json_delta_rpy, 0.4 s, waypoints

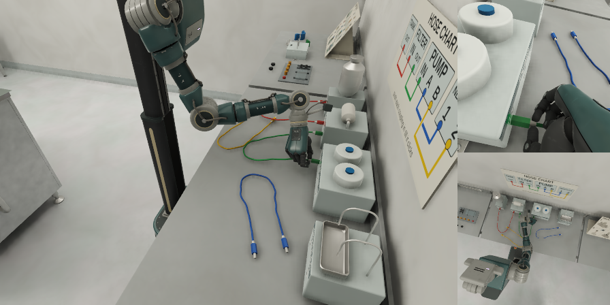R 574 -115 38, 42 10 -90, -16 -97 -18, 0, tips 17 35 106, 19 58 107, 6 43 68, -10 42 60, -22 40 55. Base. Camera 544 -885 687, -25 73 -64, 95 32 -2

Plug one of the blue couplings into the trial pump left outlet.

{"arm": {"position": {"x": -0.3, "y": -0.2, "z": 0.3}, "rotation": {"roll": 0.0, "pitch": -0.1, "yaw": 0.0}, "grip": 0.12, "thumb": {"thumb_x": 0.1, "thumb_y": -7.4, "thumb_z": 0.4}, "index": {"index_x": -1.8, "index_y": 7.2, "index_z": 0.5}, "middle": {"middle_x": 0.0, "middle_y": 0.3, "middle_z": 5.2}, "ring": {"ring_x": 0.1, "ring_y": -0.9, "ring_z": 4.8}, "little": {"little_x": 0.0, "little_y": -0.1, "little_z": 3.3}}, "base": {"forward": 0.1, "left": 0.0, "turn_left": 0.0}}
